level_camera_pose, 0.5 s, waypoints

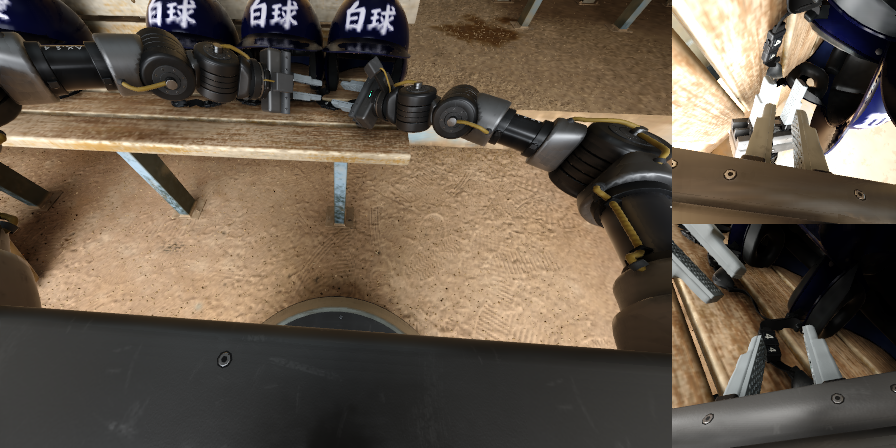R 14 348 586, -69 26 67, 48 -53 70, 38. L -48 315 549, 81 39 44, 9 -82 57, 18. Head 4 59. Camera 394, 0 86 52, 100 0 0
R504587397431526567548447570038 L488579387581539544509418557018 E500500

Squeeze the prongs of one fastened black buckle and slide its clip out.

R500586396449540576580491559038
